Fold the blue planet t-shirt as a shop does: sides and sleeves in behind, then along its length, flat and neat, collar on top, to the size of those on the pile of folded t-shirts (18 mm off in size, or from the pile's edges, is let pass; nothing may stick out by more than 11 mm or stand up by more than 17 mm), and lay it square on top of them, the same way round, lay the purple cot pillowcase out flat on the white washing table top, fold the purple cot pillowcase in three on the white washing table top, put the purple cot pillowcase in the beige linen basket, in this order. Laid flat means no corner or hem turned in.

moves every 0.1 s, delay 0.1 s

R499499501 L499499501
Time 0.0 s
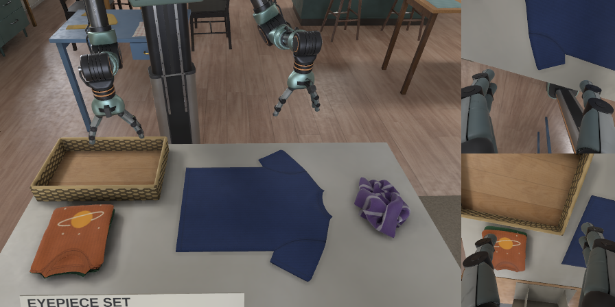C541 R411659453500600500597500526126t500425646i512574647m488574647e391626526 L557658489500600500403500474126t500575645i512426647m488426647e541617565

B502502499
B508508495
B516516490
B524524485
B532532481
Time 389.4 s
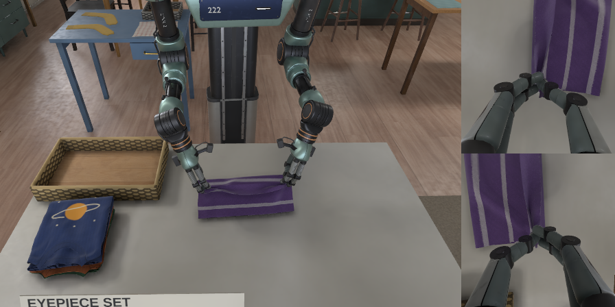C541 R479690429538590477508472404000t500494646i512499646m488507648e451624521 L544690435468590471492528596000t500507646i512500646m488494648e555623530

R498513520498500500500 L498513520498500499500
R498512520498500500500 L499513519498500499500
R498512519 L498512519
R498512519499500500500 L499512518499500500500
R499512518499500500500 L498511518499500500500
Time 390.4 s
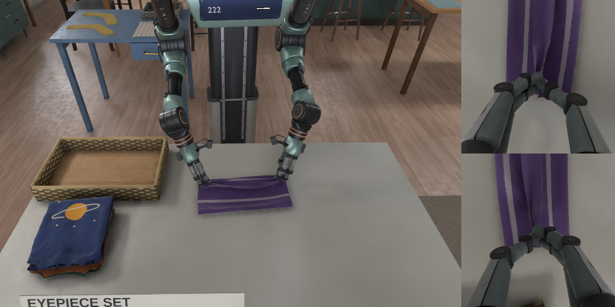C541 R477703447538588472508467406000t500494646i512499646m488507648e450618535 L543703453469589466492533594000t500507646i512499646m488494648e554617544

R499507509499500500500 L499507510
R499504506 L500504505
hold
hold
hold
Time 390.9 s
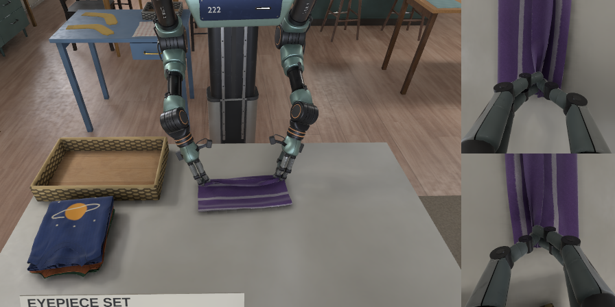C541 R477706451538588471508466406000t500494646i512499646m488507648e449617537 L543706457469588465492534594000t500507646i512499646m488494648e554616547

hold
hold
R501500498 L500500499
hold
L500500499
hold
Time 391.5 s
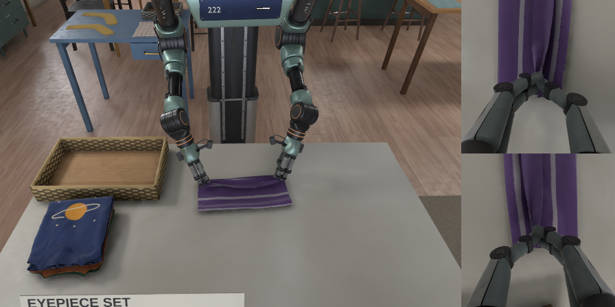C541 R477706450538588471508466406000t500494646i512499646m488507648e449617537 L543706456469588465492534594000t500507646i512499646m488494648e554616546

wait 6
R500500500501500500500t500503498i500501499m500496498 Lt500498499i500498500m500505498
R500500500502500500500t500488501i500516502m500510500 L500500500502500500500t500512501i500484502m500490500
R500500500503500500500t500476500i500531501m500523499 L500500500503500500500t500521500i500472501m500474499
R500500500503500500500t500471500i500535500m500529499 L500500500503500500500t500528500i500468500m500469498
R500499500503500500500t500476499i500526499m500523499 L500500500503500500500t500523499i500475499
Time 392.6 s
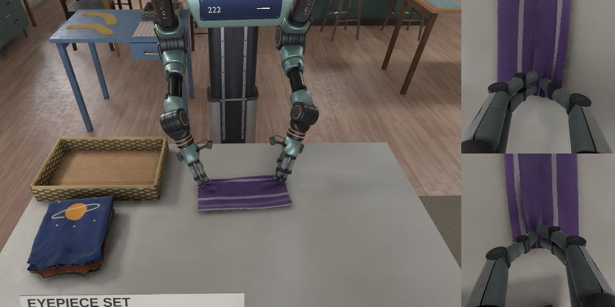C541 R477706450538588473508467406001t500490646i512506647m488510647e449617536 L543706456469589467492533594003t500511646i512492647m488491648e554617546

R500499500503500500500 L500499500504500501500m500487499
R500499500503500500500 L500499500504500501500
R500500500504500501500 L500500500503500500500
L500500500503500500500
R500500500503500500500i500501500
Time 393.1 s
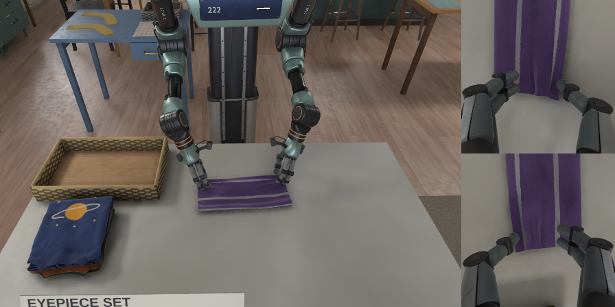C541 R477706451538590478508473404059t500462645i512537647m488537647e449618534 L543706457468591472492527596058t500538645i512463646m488463647e554618544

L500499500502500500500
R500498500502500500500 L500499500502500500500
R500498500502500500500 L500498500503500500500
R500497499503500500500 L500498500503500500500
R500498500503500501500 L500497500503500501500
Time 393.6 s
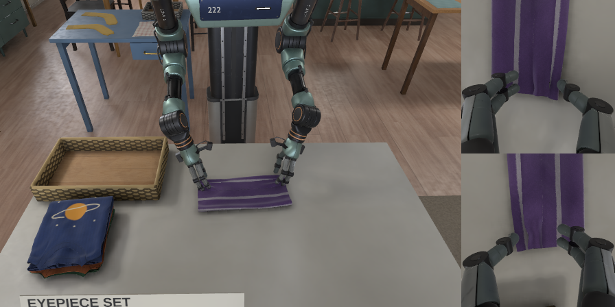C541 R477706451538591482508477403059t500461645i512537647m488537647e449619533 L543706457468592476492522597059t500538645i512462646m488463647e554619542

R500497500503500501500 L500497500503500501500
R500498500503500500500 L500498500503500500500
R500497500504500500500 L500498500503500500500
R500498500504500500500 L500497500503500500500
R500497500503500500500 L500497500504500500500
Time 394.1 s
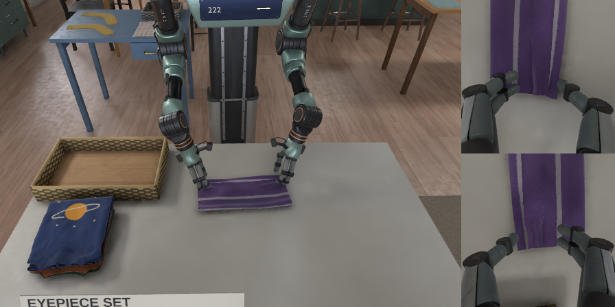C541 R477705451537592487508483402059t500461645i512537647m488537647e450620531 L542705457467593481491517598059t500538645i512462646m488463647e554619540

R500498500503500500500 L500498500
R500498500503500501500 L500498500503500501500
R500498500 L500498500
R500498501502500500500 L500498500502500500500
hold
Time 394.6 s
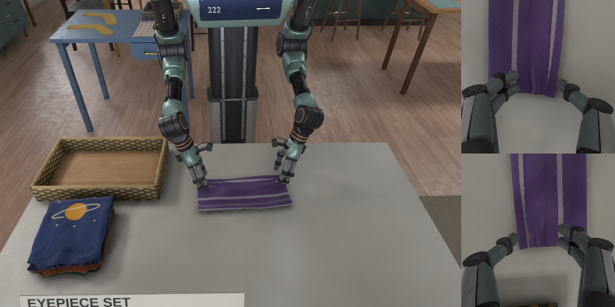C541 R477704451536593492508488401059t500461645i512537647m488537647e450621529 L542704457467593486491512599059t500538645i512462646m488463647e555620538

hold
hold
hold
hold
R504500500502500500500 L497501499502500501500
R506502499504500499500 L494502498504500502500
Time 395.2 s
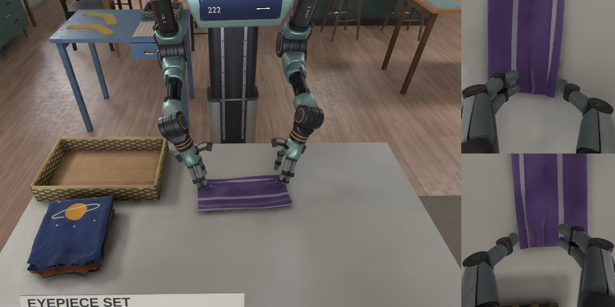C541 R477704451537593493508489401059t500461645i512537647m488537647e450621529 L542704457467594487491511599059t500538645i512462646m488463647e555620538

R508503499506500499500 L493502497506500502500
R508503500507500499500 L493503497506500502500
R508503499507500498500 L493504497507500503500
R507503499508500498500 L494504498508500503500
R505503500508500498500 L496503499508501503500
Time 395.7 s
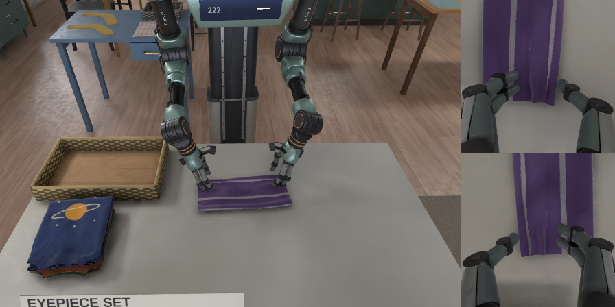C541 R481705451539592502508499400059t500461645i512537647m488537647e452623523 L539705456463593496491501600059t500538645i512462646m488463647e554622532

R503503500508500499500 L497503500508500503500
R500503501508500499500 L499503500508500503500
R499503501508500499500 L500503501508500503500
R499503503509500498500 L501502502507500503500
R499502503508500498500 L501501504507500503500
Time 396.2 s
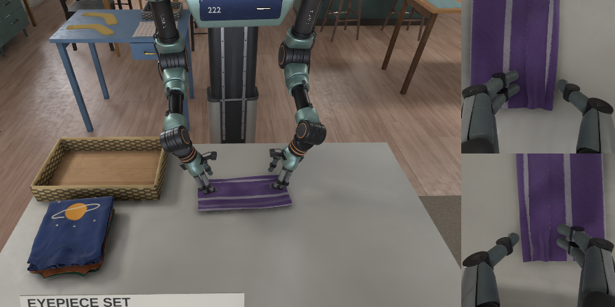C541 R482707451541590515508513401059t500461645i512538647m488537647e451625515 L538707456459591509492486599059t500538645i512462646m488463647e556625524

R499501506505500499500 L500501506505500502500
R499500509503500500500 L499501509
R499499511 L499500512501500500500
R499499512 L499499513501500500500
R499500512501500500500 L499499511
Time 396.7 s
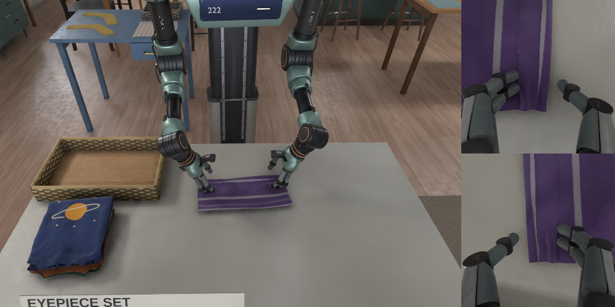C541 R482708454542588523509522403059t500461645i512538647m488537647e450625513 L537708459456588516492479597059t500538645i512462646m488463647e558625523

R500500509 L499499508501500500500
R500499506 L499499506
R500499505501500500500 L500499504501500500500
R499499504 L500499504501500500500
R499499504501500500500 L500499504501500500500
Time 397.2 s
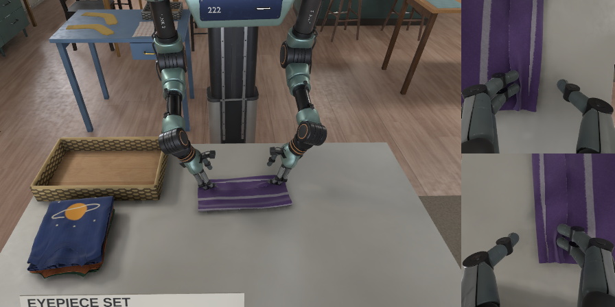C541 R481708458542587524508523403059t500461645i512538647m488537647e450625516 L537708463456588517492477597059t500538645i512462646m488463647e557625525

L500499503501500500500
R500499502501500500500 L500499502
hold
hold
hold
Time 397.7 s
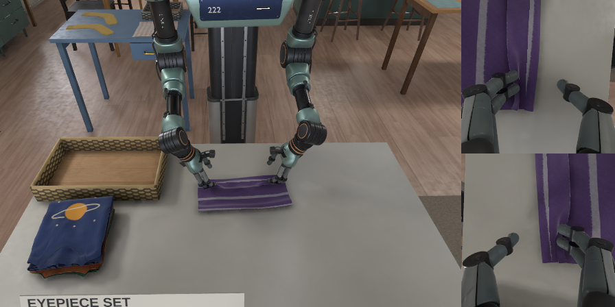C541 R481708459542587526508525403059t500461645i512538647m488537647e450625517 L537708464456588519492476597059t500538645i512462646m488463647e557625526

hold
hold
R500499501 L500499502
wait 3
R500499503 L500500502501500500500
R500499504 L499499504
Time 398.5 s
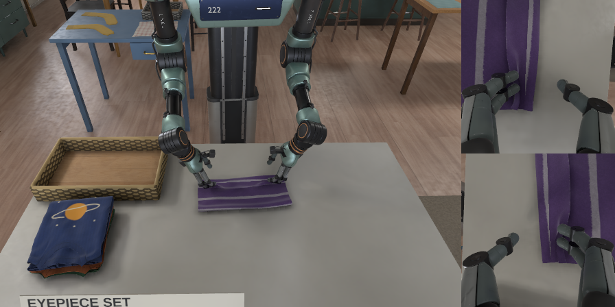C541 R481707459542587526508525403059t500461645i512538647m488537647e450625517 L537707464456588519492476597059t500538645i512462646m488463647e557625526

R499498505501500501500 L499498505501500500500
R499498506 L499498506
R500498507502500500500 L500498506501500500500
R500497507 L499497507502500500500
R499497507502500500500 L499497507
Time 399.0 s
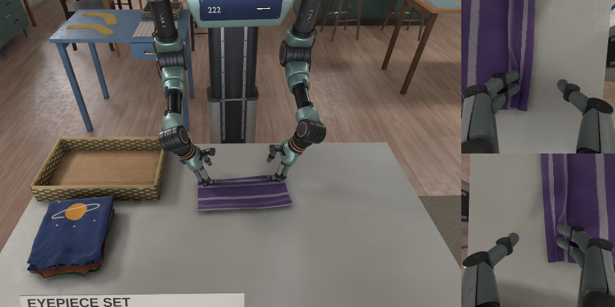C541 R481707462542587528508527404059t500461645i512538647m488537647e450624518 L537707467456588520492474596059t500538645i512462646m488463647e557624527

R499497507 L499497507502500501500
R499497507502500500500 L500496507502500501500
R500496507502500500500 L500496507502500500500
R499496508502500500500 L499497508502500500500
R499497508502500500500 L499497508502500500500
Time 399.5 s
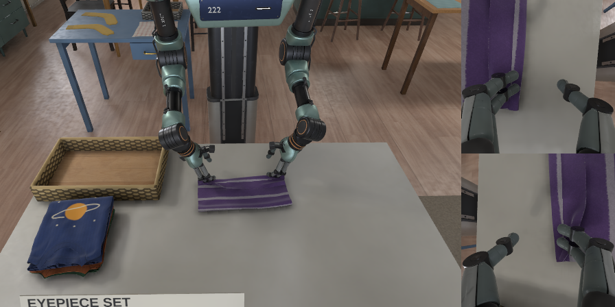C541 R481705465542586530508529405059t500461645i512538647m488537647e450624520 L537705470456587523492470595059t500538645i512462646m488463647e557624529

R499498508502500500500 L499497507502500500500
R500498507502500501500 L499497507502500500500
R500498507 L499498507
R500498506502500500500 L500499507501500500500
R499498506 L500499506501500500500
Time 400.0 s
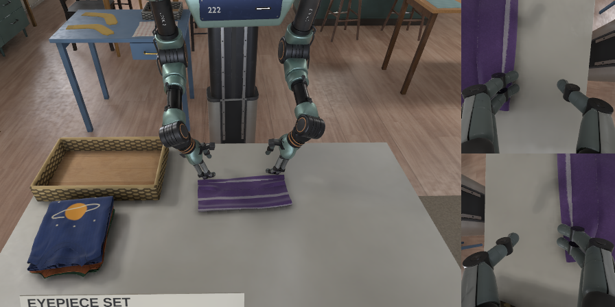C541 R480704469541585533508532406059t500461645i512538647m488537647e450623522 L536704474456586526492467594059t500538645i512462646m488463647e556623531

R499498505 L500498505
L499499503501500500500
hold
L500500500
R500500500
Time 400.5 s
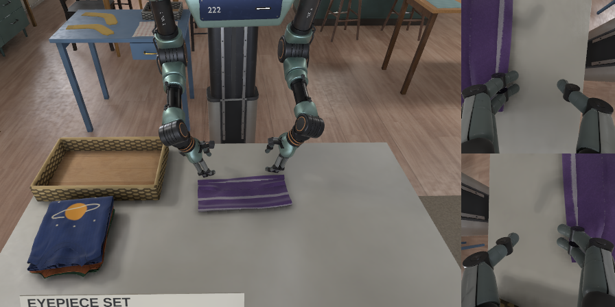C541 R480704471541585534508534406059t500461645i512538647m488537647e450623523 L536704476456585527492466594059t500538645i512462646m488463647e556623532

hold
L500499500
hold
hold
L500499500
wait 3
R499497499499500501500t500505500i500495500m500495500 L501498499499500500500t500495500i500505500m500505500
R498496497498500501500 L502496497498500499500
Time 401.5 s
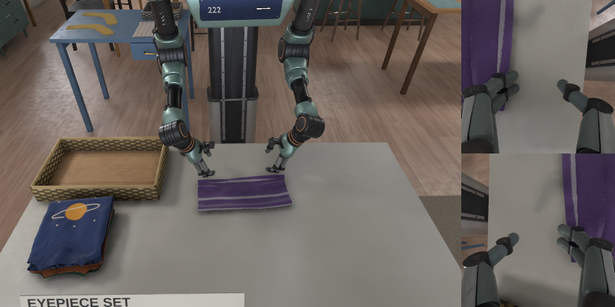C541 R480704470541585534508534406059t500461645i512537647m488537647e450623523 L536704475456585527492466594059t500538645i512462646m488463647e556623532

R498495495497500501500t500505500i500495500m500495500 L504495496496500499500t500495500i500505500m500505500
R498495494496499501500t500505500i500495500m500495500 L504495495496500498500t500495500i500505500m500505500
R498495493495499502500t500505500i500495500m500495500 L504495494496501498500t500495500i500505500m500505500
R497495493495499502500t500503500i500497500m500497500 L504495492496501498500t500498500i500502500m500502500
R497496491495499502500t500502500i500498500m500498500 L505496491495501498500t500494499i500505499m500505499
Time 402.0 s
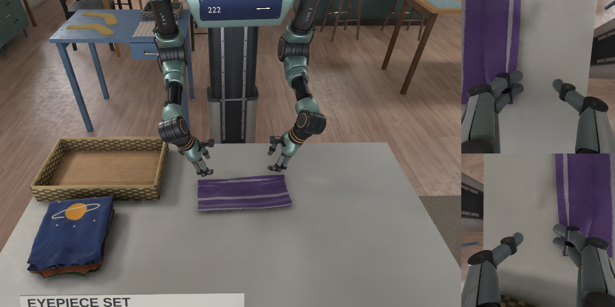C541 R479702467538588528508527404044t500469645i512530647m488530647e450622525 L538702472458588522492472596044t500531645i512470646m488470647e556622533

R497497489495499502500t500504499i500497499m500497499 L505497490494500497500t500498500i500501500m500502500
R498499487493500502500t500501500i500499500m500499500 L505499489494500497500t500495499i500504499m500505499
R498500485492500502500 L505500486493500497500t500502500i500500501m500499500
R498502483491500502500 L505502482492501497500
R498504479491500502500 L505504480491500497500t500503501
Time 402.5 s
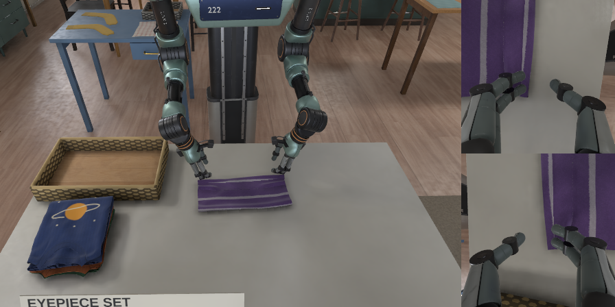C541 R477701460535592518508517402041t500471645i512529647m488528647e451622525 L541701466463592512491483598038t500528645i512472646m488473646e556622533

R499507480491500501500 L505506480491500497500
R499507481491499501500 L505507482491500497500
R499507487492499501500 L503507487492500497500
R500507492493500501500 L501507493493500498500
R500507498495500501500 L500507498
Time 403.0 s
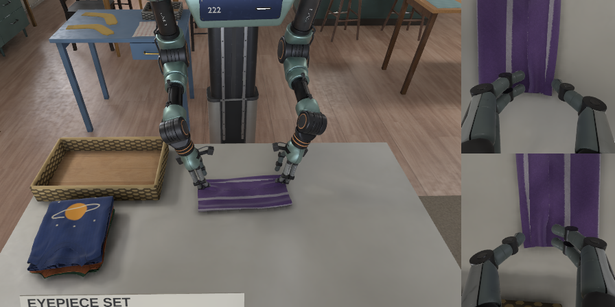C541 R477704451533594506509503400041t500471645i512529647m488529647e451623523 L543704457467594500491497600041t500530646i512472647m488472646e556623532

R500506500 L500507499497500500500
R500506500498501500500 L500506499
R500506499 L500506500499500499500
R500506499499500500500 L500505500499500499500
R500505500499500500500 L500505500499500500500
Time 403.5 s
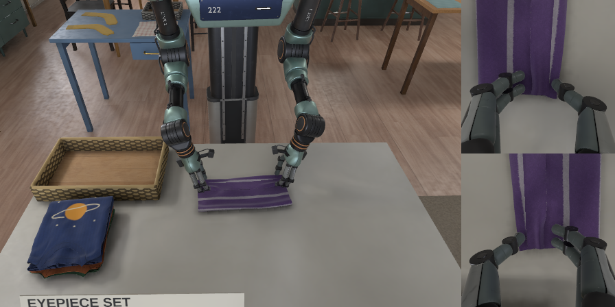C541 R477708450533595501508498400041t500471645i512529647m488529647e452623523 L543708456468595495492502600041t500530646i512472647m488472646e556623532

R500505501499500500500 L500505500499500500500
R500504501499500500500 L500504500499500500500
hold
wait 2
R500500502t500505500i500495500m500495500 L500500502t500494500i500506500m500505501
R500500503 L500500503m500505501
